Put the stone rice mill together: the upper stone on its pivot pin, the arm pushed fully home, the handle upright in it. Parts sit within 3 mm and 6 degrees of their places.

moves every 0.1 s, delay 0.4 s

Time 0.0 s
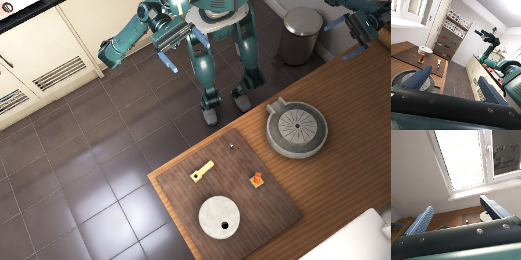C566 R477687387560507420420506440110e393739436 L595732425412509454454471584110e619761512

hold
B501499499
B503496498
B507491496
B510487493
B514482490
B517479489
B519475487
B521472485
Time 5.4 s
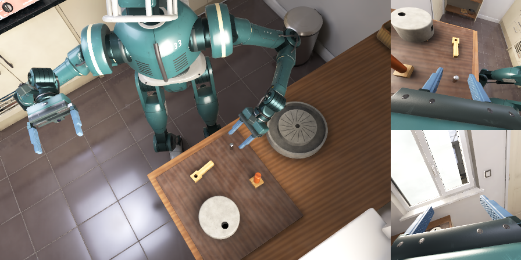C566 R386687324537507407407506464110e319739394 L507790362436567461448500585060e562762455

hold
hold
L498502501500500500476
L496506501
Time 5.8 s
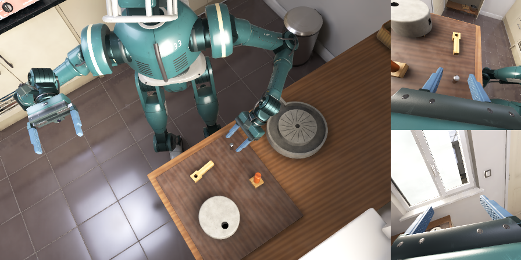C566 R386687324537507407407506464110e319739394 L505795361438568462448500585060e561764454

L494511501
L494513500499500501500
L497512500
L499510501
hold
L500502500
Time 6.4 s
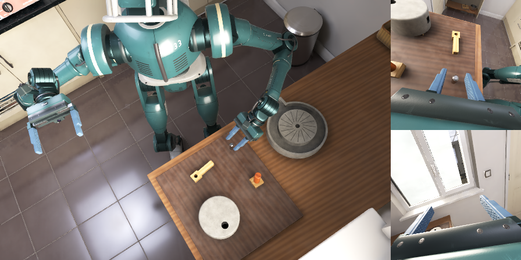C566 R386687324537507407407506464110e319739394 L503797361438568462448500585039e560765454

hold
L500500500500500500464
hold
hold
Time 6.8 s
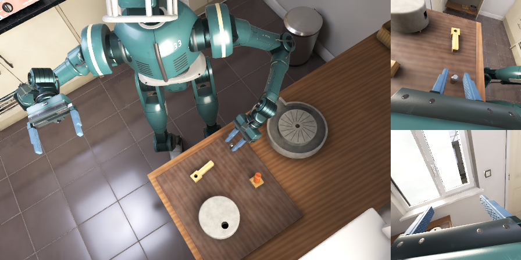C566 R386687324537507407407506464110e319739394 L502801362437567461448500585036e558767455

hold
hold
hold
hold
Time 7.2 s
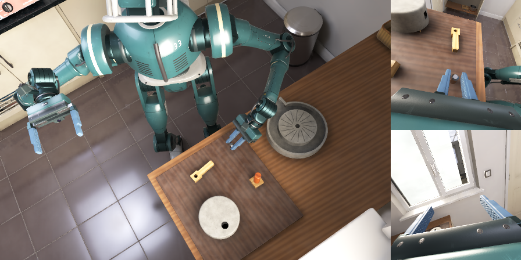C566 R386687324537507407407506464110e319739394 L502802362437567461448500585019e558767455

hold
L502493500
L505484501
L511471503500499500500e509488503
L517461505500497500500e510484507
L523461506500492500500e506485514
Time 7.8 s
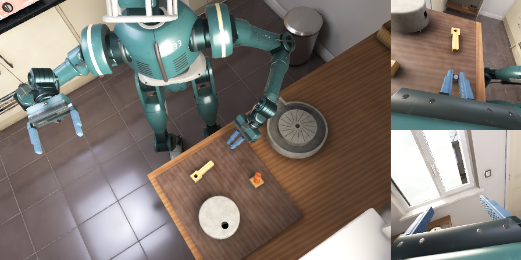C566 R386687324537507407407506464110e319739394 L502802362437567461448500585014e558767455

L528468507500488500500
L530482507500484500500
L531493506500481500500
L531499505500480500500
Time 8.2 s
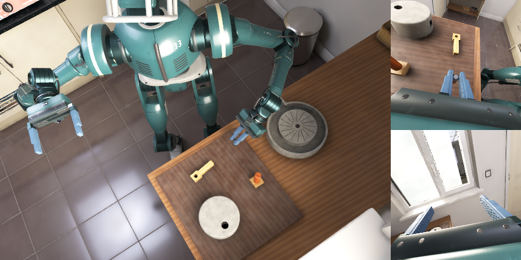C566 R386688324537507407407506464110e319739394 L507790363438567460446500584014e562762456

L530500505500480500500
L530500505500480500500
L531500506500480500500
L531500507500480500500
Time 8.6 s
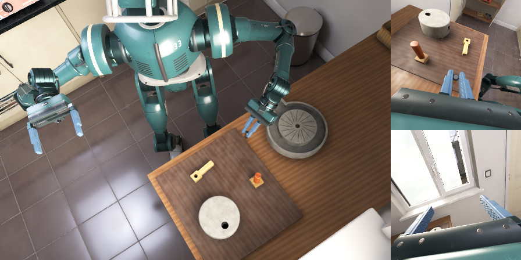C566 R386687324537507407407506464110e319739394 L519781365448568447429500570014e559760467

L531500507500480500500
L531500507500480500500
L531500507500480500500
L531500507500480500500
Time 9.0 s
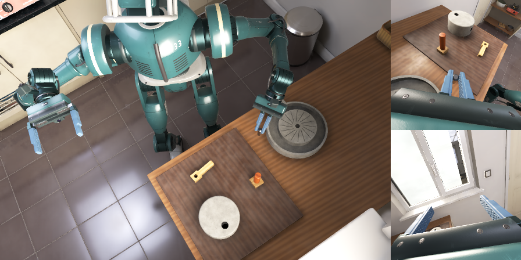C566 R386687324537507407407506464110e319739394 L532781367466567435412500547014e551763476

L531500508500480500500
L532501508500480500500
L533502509500481500500
L534504509500486500500
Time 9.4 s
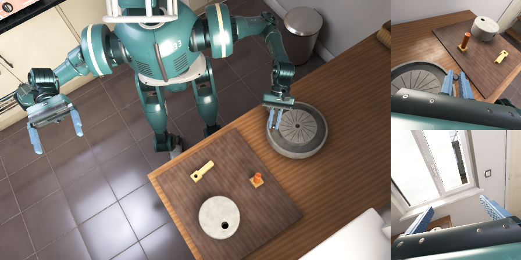C566 R386687324537507407407506464110e319739394 L545781370486567427402500519014e543765482

L533506510500491500500
L527506508
L519505506
L510503503
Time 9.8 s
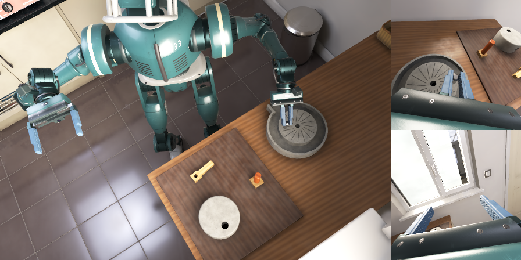C566 R386687324537507407407506464110e319739394 L559782374507567426400500491014e538769483

L503501501
hold
hold
hold
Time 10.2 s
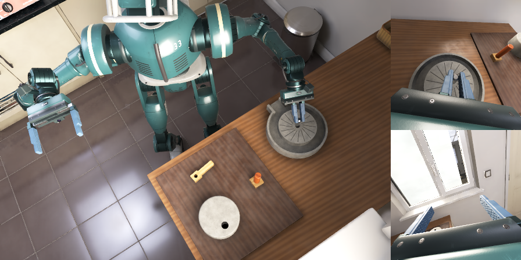C566 R386687324537507407407506464110e319739394 L570784377512567427401500483014e537769484

L499504499
L499509499
L499511500
L500511500
L500513500e496501502
L500516500e495501502
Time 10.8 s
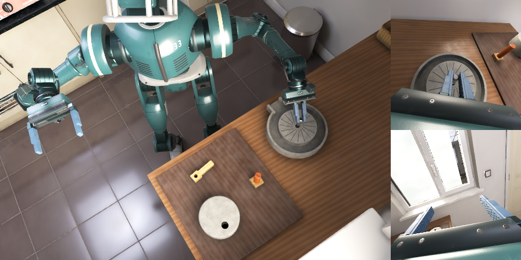C566 R386687324537507407407506464110e319739394 L571785377513567427401500483014e537769484

L500515500e494503501
L499513500e495503501
L500508500e497501501
Le499500501
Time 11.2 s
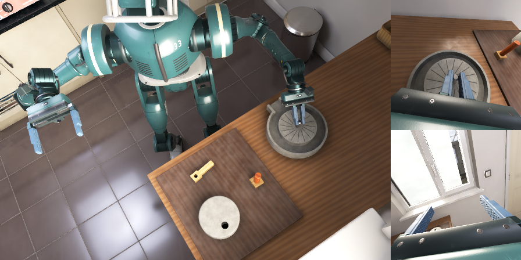C566 R386687324537507407407506464110e319739394 L571790377512567427401500483014e535770485

hold
hold
L500501500500500500520
hold
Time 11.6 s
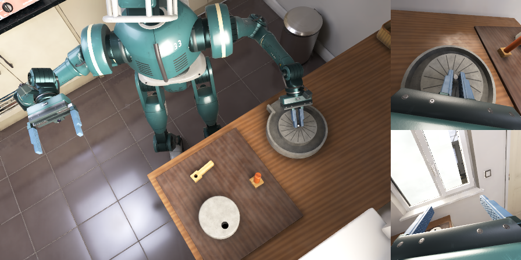C566 R386687324537507407407506464110e319739394 L570795377513567427401500483014e533770485

hold
hold
hold
hold
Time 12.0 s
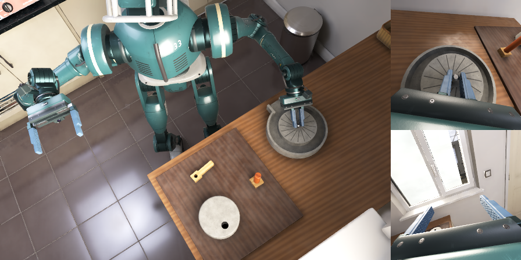C566 R386688324537507407407506464110e319739394 L570796377512567427401500483022e533770485

R502502499 L500496499500500500536
R505506499501499501500 L498491498500501500500
R512514497502497502500 L496481496500504500500
R520522495504495504500 L494471493501507500500
R528531493505494505500 L491467487501510500540
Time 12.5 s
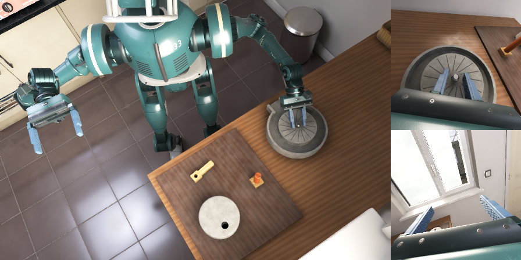C566 R386688324537507407407506464110e319739394 L570796377512567427401500483034e533770485

R533536491506493506500 L485472480500513500540
R536540491507492507500 L480481473500516499536
R536541490507492507500 L476491468501518499500
R537542491507492507500 L474498464501519500500
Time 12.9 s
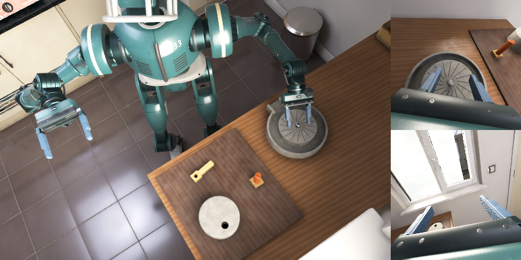C566 R392695323541513410409504460110e320740392 L569786375507568427400500490069e537768484

R537542491507492507500 L473500463501519500500
R536541491507493507500 L473500464500519499500
R535541491507493507500 L473500464500520499500
R535541492507492506500 L473500464501520500500
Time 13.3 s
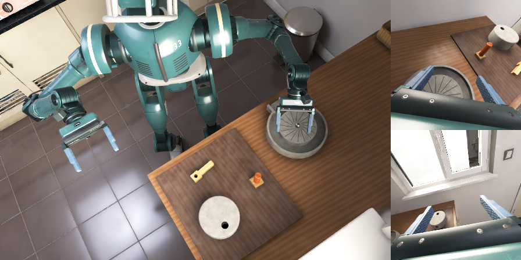C566 R407712318548525416413500450110e325744385 L560779363491568428401501514105e550764475

R536541491507492506500 L473500464501519500500
R535539491507492507500 L475500466500518500500
R532537492506493507500 L477500467500517500500
R531536493506493506500 L477500468500517500500
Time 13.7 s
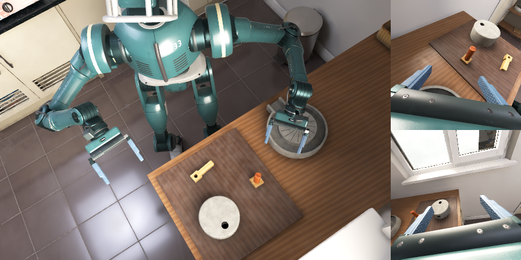C566 R423729314554539425420497441110e335751377 L548780348471569434409501541110e563758460

R533538493506493506500 L475500466500518499500
R534540492507492506500 L473500464500519499500
R535541491507492506500 L473499464500520499500
R535540491507492507500 L473500464501519500500
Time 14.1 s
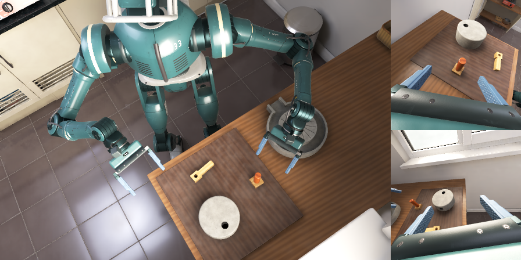C566 R437746311557551436427496432110e345756371 L538780334456571445422501563110e570752440

R535540492507492507500 L473501463501519500500
R534540492507493507500 L472504462500518499500
R534540492507493506500 L472510462500517499500
R532539492506493506500 L473517464500514499500
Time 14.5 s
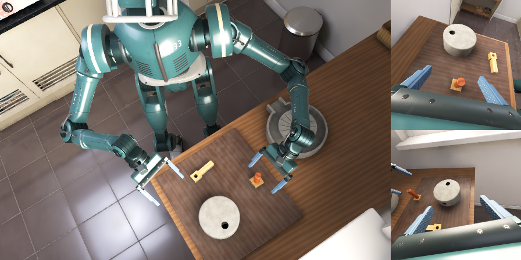C566 R452763307559562448436497424110e357760367 L527780319443571460443501582110e564758417

R526537492504495504500 L477524470500510499500
R518532493502497502500 L482527479500506499500
R510524496501499501500 L489523489500503500500
R505516498 L495517496
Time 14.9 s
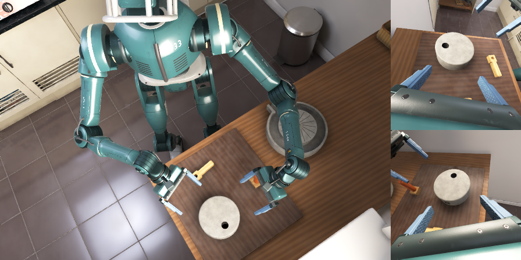C566 R466780303557573461445499417110e371761362 L515783303434572477466500594110e551756393

R502507499 L498509499
R501502499
hold
L501500500
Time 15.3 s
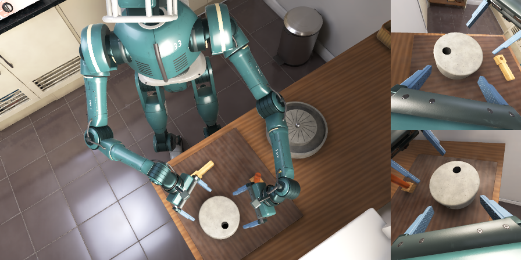C566 R473792301556576466448500414110e381762361 L508793296433572483475500597110e539753380

hold
hold
hold
R499506499 L498506500
R499513498 L496513500
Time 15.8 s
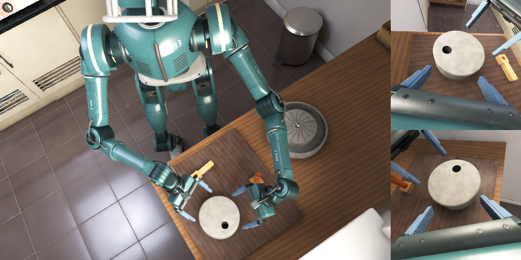C566 R473794301556576466448500414110e381762361 L508794296433572483475500597110e538754380

R501521497 L494521500500499499500
R504524496 L493523499
R506518496 L492518498500500500500
R507510497 L492510498
R509501500500499499500 L489503499500501501500
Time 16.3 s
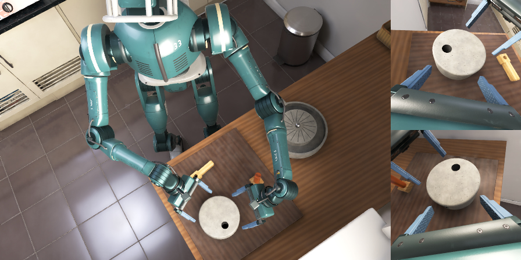C566 R473796300556576466448500415110e381763362 L507797296433572482475500597110e538755380

R511497502500498497500 L488500502500502502500
R514493504499497496500 L483499502500503503500
R518492506498496496500 L479498503500505504500
R519491506 L478498503
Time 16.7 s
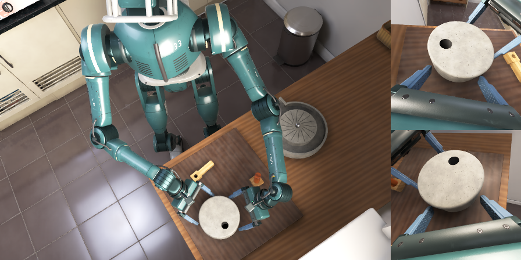C566 R475803299556576466448500414110e385764363 L504804295433572482474500597110e535757379

hold
hold
R520484506498495494500 L477491503500504505500
R520476506497494493500 L476482504499503506500e497507503
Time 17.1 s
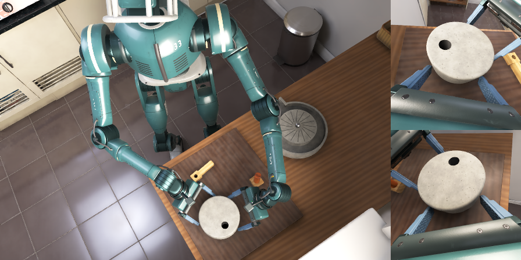C566 R476804299556575466448501415110e385765363 L503804295433572482474500597110e535757380

R521465506497491493500 L476471506498500506500e502510508
R521455505496488493500 L476460507497497506500
R520450506496485493500 L476455510497495506500
R519450508497484493500 L475455512497493506500
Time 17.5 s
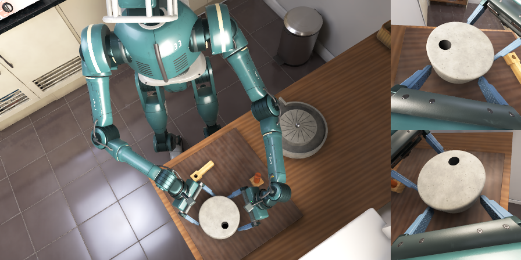C566 R476803299556576466448501415110e385765363 L503804295433572482474500596110e535757380

R519453510497482493500 L476457515497491506500
R520458513497482493500 L476462517497491505500
R520466515498482493500 L477469519497490505500
R519472517498481493500 L476475519496490505500
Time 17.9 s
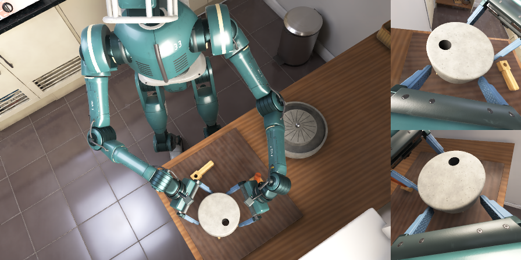C566 R475793299559576472456501410110e383760360 L503794298435572476464499593110e541760387

R519478518499481493500 L477480519496490505500
R520480519499482494500 L477483519496490505500
R520482520499482494500 L478484519495490505500
R520483521499482493500 L478485519495490505500
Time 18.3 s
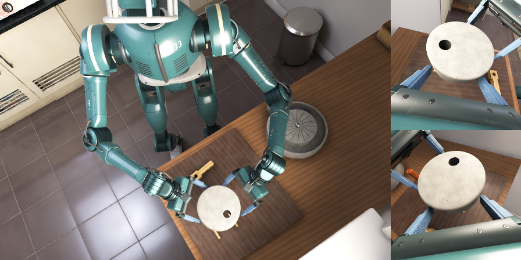C566 R475782300564575485475501403110e383754356 L502782305441572463446499584110e549762396

R520484521499481493500 L478485518495491505500
R520484521500482494500 L479485517495491504500
R519484522500482494500 L479485516495491504500
R519484522500482493500 L479485515495491504500
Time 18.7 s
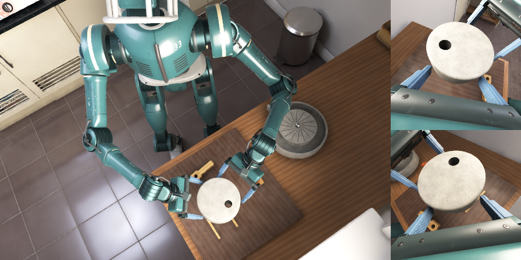C566 R475779303565576499496502400110e384751354 L500779313451572451429499571110e554764406

R519485522500482493500 L480485514495492504500
R519486521500484494500 L482486511494493503500
R518487519500487494500 L483487507494497503500
R517488517500490494500 L485488502495500503500
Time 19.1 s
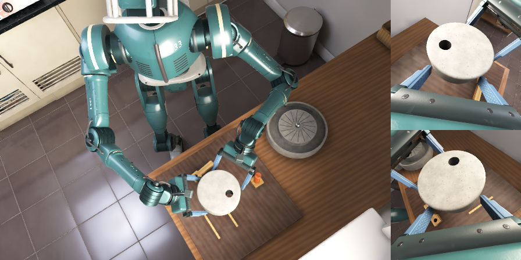C566 R475777307564575513517502402110e388748353 L498777321462572442416500554110e556766413

R516489515
L486489496
hold
L487489496
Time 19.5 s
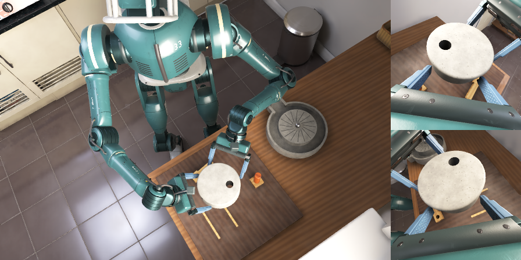C566 R476776310562575524534502406110e393745352 L496776328473571435408500539110e555769416

B500500501
B500501507
B499503518
B499505531
B499506543
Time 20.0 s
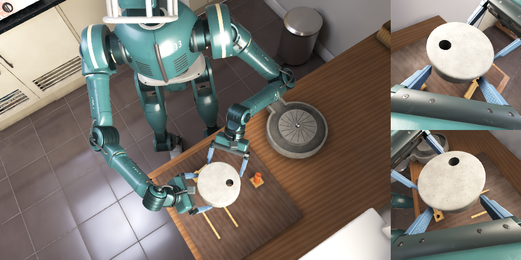C566 R476775310561575525536502407110e393745352 L496776329474572435407500537110e554770415

B498508554
B497509564
B497510571
B497510576
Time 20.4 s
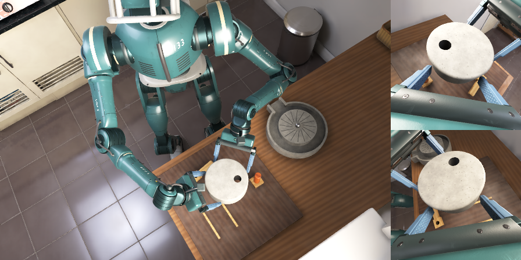C566 R486776313560575529542502409110e399745350 L504776333478572434405500531110e556770421

B497511578
R511489518 B497511579
R510489519 B498511577
B498510572
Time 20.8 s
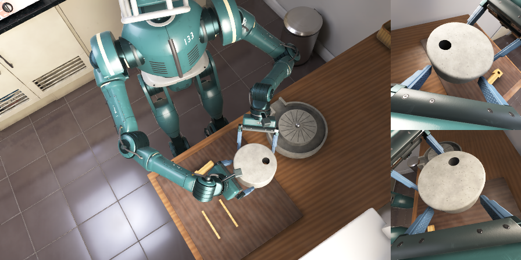C566 R514776325553575540559502419110e419745345 L528776348491572431401500512110e562770444

B498509565
B498508557
B498507547
B499505535
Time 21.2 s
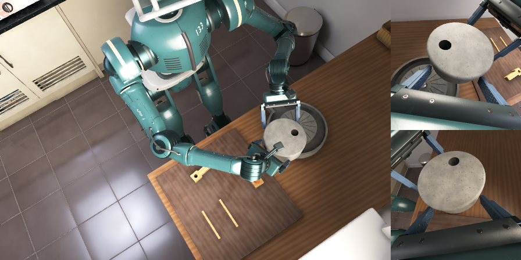C566 R544776347542575551575502434110e447745345 L552776372507572431401500489110e563769473

B499503522
hold
hold
hold
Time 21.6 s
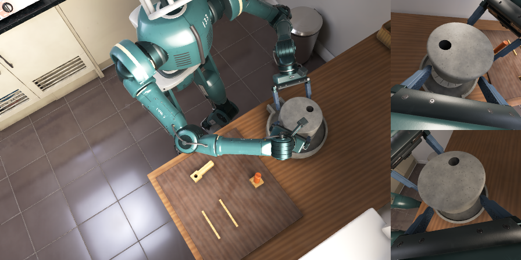C566 R561776365534575557585502447110e467745348 L565776392518572433403500474110e560769495

hold
hold
R504494520504496496500 L493493488
R503499519 L492498486493506499500
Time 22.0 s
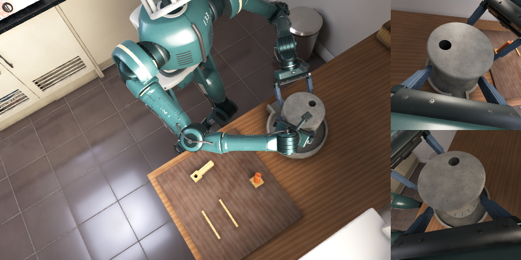C566 R563776368532575558586502449110e472745350 L567776395520572433404500471110e558770499

R502507518504497495500 L492507485493507499500
R502511517504498495500 L492511484493508498500
R502510517 L492509484
R504503518504497495500 L493502485
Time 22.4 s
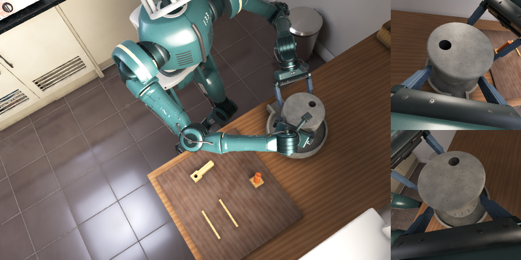C566 R563777368532575558586502449110e472745350 L567777395520572433404500472110e558770499

R504496520 L492495487
hold
hold
hold
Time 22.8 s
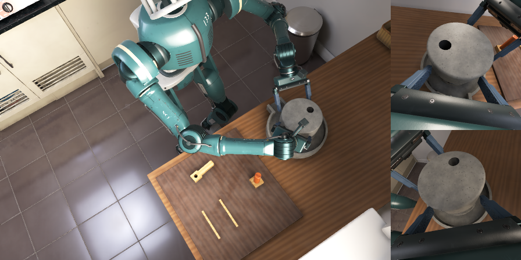C566 R562784366534575557585501447110e470748350 L567785393519571432403500474110e556772501

hold
R505491520 L493489487495506499500
R505494520505496496500 L493491487
R505497520 L493494487
R505498520 L493496487
R505498520 L493497487
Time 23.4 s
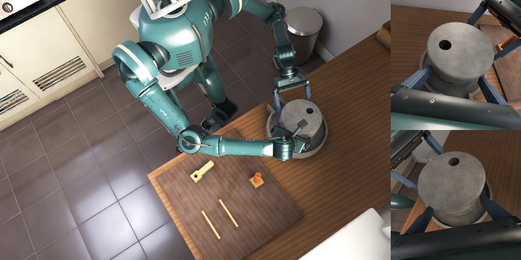C566 R562786366535575557585501447110e469749350 L567786393518571432403500474110e555772501

R504499520 L492498488
R504499521 L492497488
R504498521 L492496488
R503496519504496496500 L492495489495505499500
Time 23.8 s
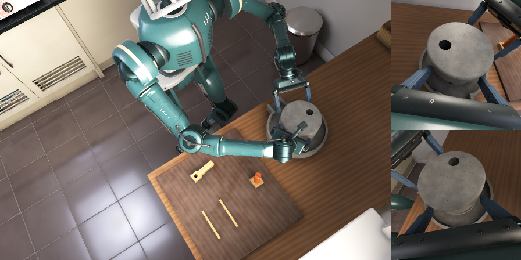C566 R562788366535574557585502447110e470750351 L567788393518572433403500474110e555773501

R502496519503496497500 L491495490496505500500
R502495518
L492493490
hold
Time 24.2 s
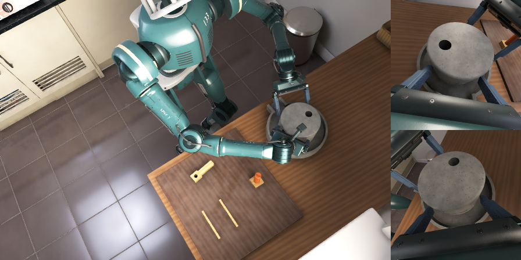C566 R562792366535574557585501447110e469751351 L567792393518572433403500475110e553774502

hold
R502496513502497498500 L494495493497504500500
R502497508501498499500 L497496497498503500500
R501499503501499499500 L499498500499501500500
R500499498500500500500 L501498503500500500500
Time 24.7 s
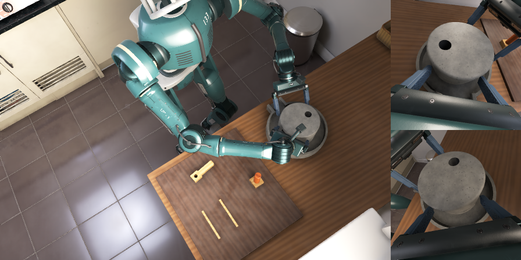C566 R562793366535574557585501447110e469752351 L567793393518572433403500475110e553774502

R499496493 L501494506
R498490487 L502488508
R495482479 L503480511
R490476472501500500460 L505473515
R481477472501502499460 L510473519500501500500
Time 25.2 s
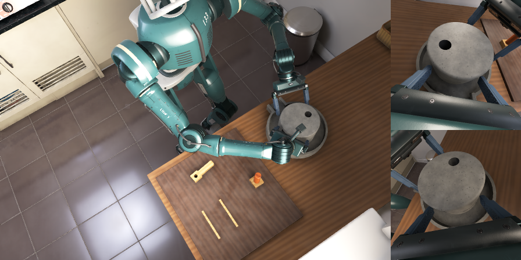C566 R562792366535575557585501447110e470751352 L566793394518572434403500474110e553774502

R470483476501503499460 L516478521500502500500
R458491483501504499468 L523484522499503500500
R451496487502505498500e444522480 L527488523499503500500
R447499489502506498500 L529490524499503500500
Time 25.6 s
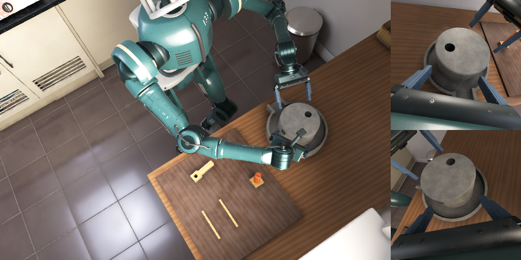C566 R560786358535574557585502447109e469747348 L568785398518572433403500474110e556770506

R446500489502506499500 L529491524
R447500490503505499500 L529491523499502500500
R447500490503505498500 L528492522500503500500
R447500489502505498500 L522494517
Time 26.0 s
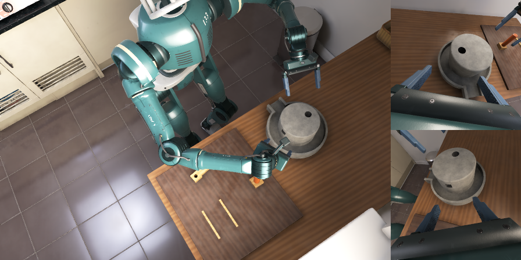C566 R544781350540573556581500441073e450752339 L577777408515572432402500478110e559760516

R447500489502505498500 L514496512500501499500
R448502489503505498500 L507498506
R448505488503505499500 L502500502500500500500
R449510486502504499500
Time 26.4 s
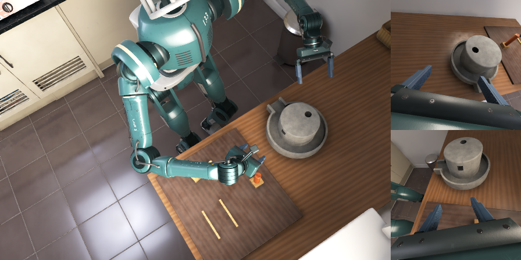C566 R521781346547570554576500435068e424757335 L589774417513571431402500482110e560750525

R450514485501504499500
R452518485501503499500
R454520484502503499500
R456523484502503499500
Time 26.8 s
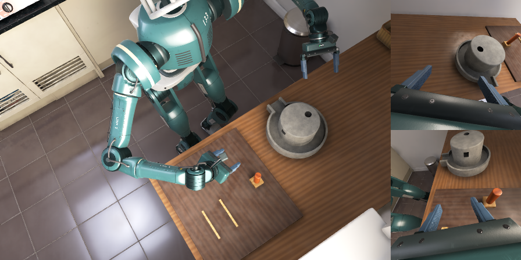C566 R499782341553567552570500429068e399754337 L593773420512571430402500483110e559747527

R461524485501503499500
R474526492
R487527499500501500500
R498524504
